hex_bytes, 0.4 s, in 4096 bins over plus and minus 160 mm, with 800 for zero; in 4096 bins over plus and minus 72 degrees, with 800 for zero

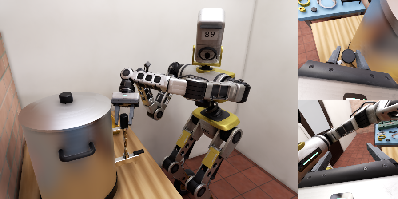R 103 356 998, 77 7 -63, -64 6 -77, 110. L -107 425 755, -8 70 -71, -99 0 11, 46. Base. Camera 702, 0 40 92, 100 0 0

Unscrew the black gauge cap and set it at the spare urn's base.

8008008008008008000007DF8777DC46A7F3B9095C800800800
